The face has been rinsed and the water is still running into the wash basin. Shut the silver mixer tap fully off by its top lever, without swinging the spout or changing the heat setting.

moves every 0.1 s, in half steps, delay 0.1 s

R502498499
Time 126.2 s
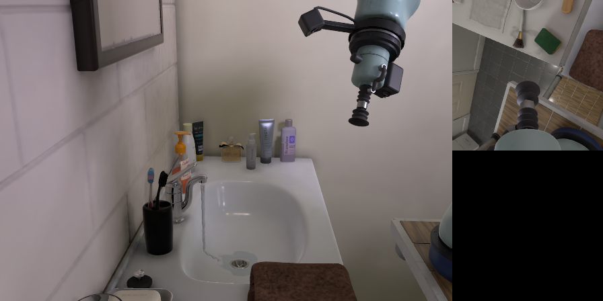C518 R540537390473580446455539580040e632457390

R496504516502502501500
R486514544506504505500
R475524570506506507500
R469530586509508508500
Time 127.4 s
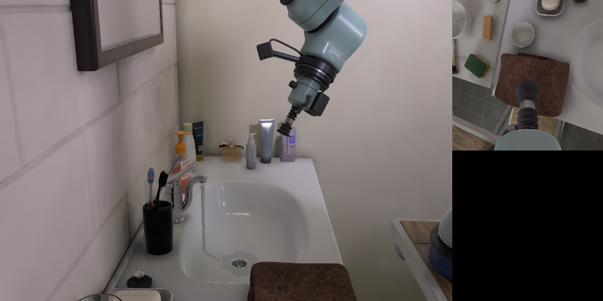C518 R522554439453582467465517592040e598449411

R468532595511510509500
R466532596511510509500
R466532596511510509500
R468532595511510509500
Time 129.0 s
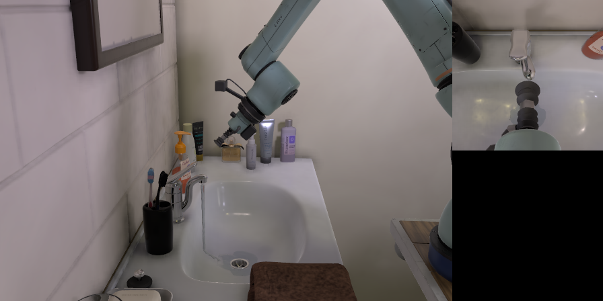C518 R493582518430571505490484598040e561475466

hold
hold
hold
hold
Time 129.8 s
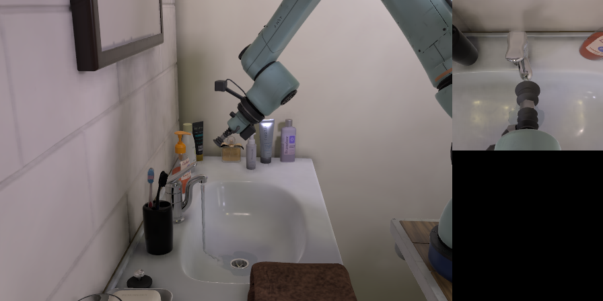C518 R493582518430571505491484598040e561475467

hold
R480500489501500502500
R458506483501500504500
R449510484502500506500
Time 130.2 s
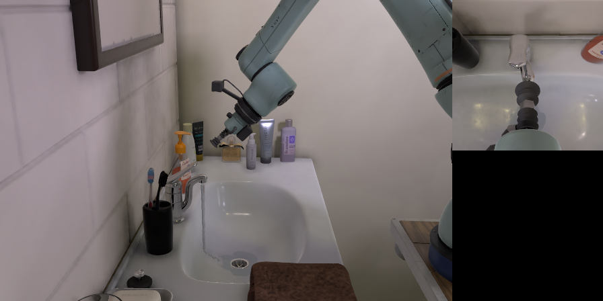C518 R490582517429570505491484598040e561476467

R449514484502500506500
R457516488500500506500
R464520492500500506500
R476524497502500506500
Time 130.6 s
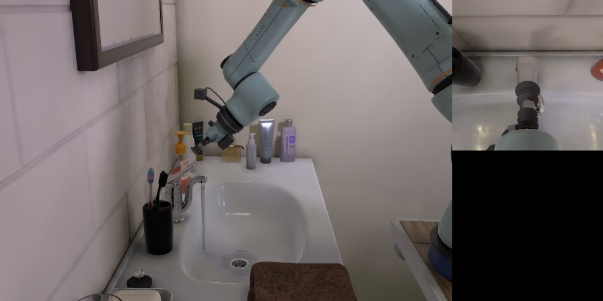C518 R478587514426567505492483598040e555482471

R487528500
R499528498
R512526497
R520528496
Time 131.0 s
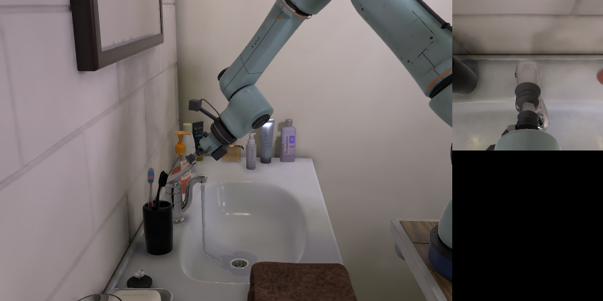C518 R476593514425566506492482598040e554485474

R518528497
R514524498
R510518497
R508512498
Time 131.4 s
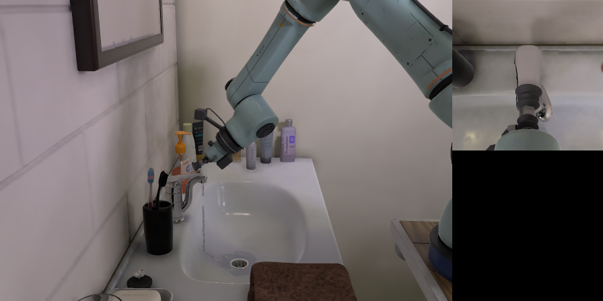C518 R479598514425566506492482598040e556489478

hold
hold
hold
hold
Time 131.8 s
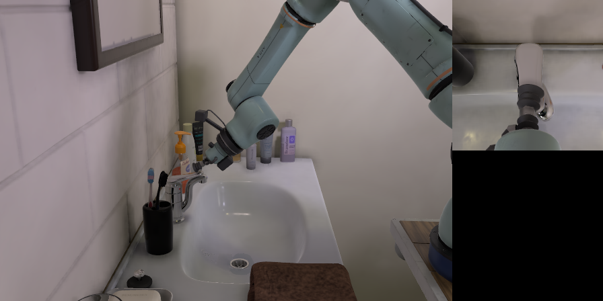C518 R480598514425566506492482598040e556489478

R508484500
R514460498
R530438495
R552426493
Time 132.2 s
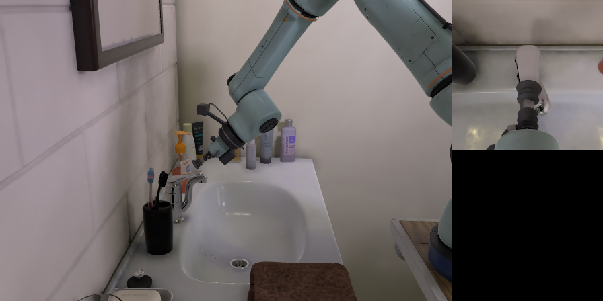C518 R483591514425566506492482598040e559483474

R571426494
R581434493
R572448491
R557464494
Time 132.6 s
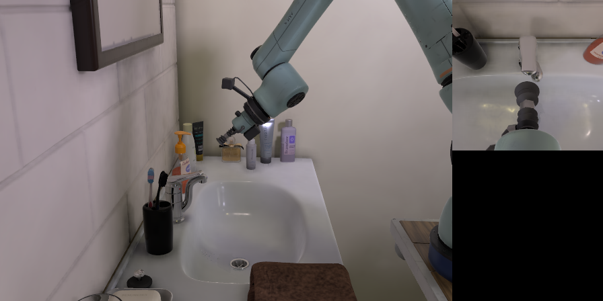C518 R499577513425566506492482598040e569471465

R532482495
R512492497
hold
R499498498
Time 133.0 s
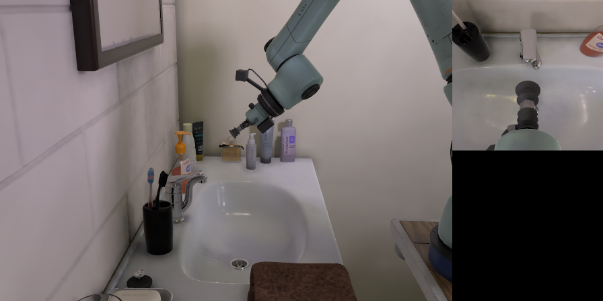C518 R503575512425566506492482598040e571469463

hold
hold
hold
hold
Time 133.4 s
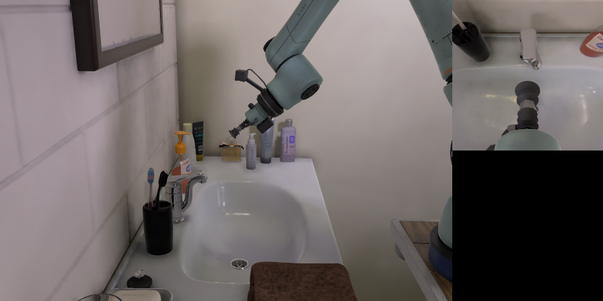C518 R502575512425566506492482598040e571469463

hold
hold
hold
hold
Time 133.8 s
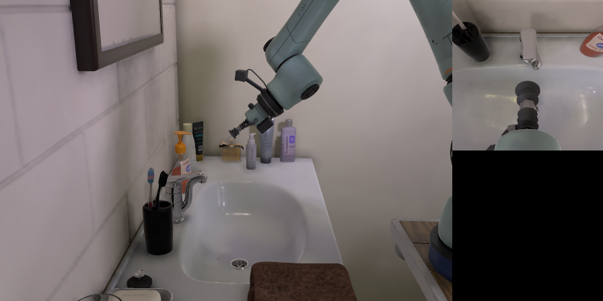C518 R502575512425566506492482598040e571469463

hold
hold
hold
hold
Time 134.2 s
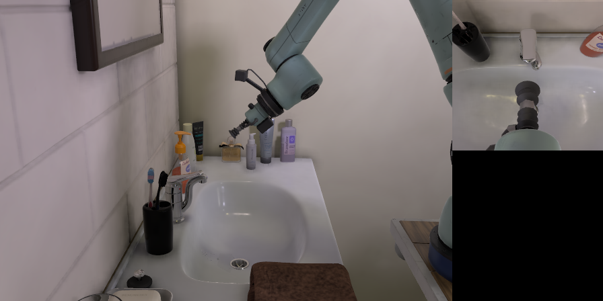C518 R502575512425566506492482598040e571469463

hold
hold
hold
hold
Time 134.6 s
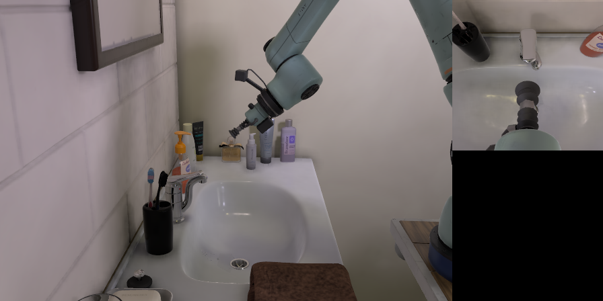C518 R502575512425566506492482598040e571469463

done
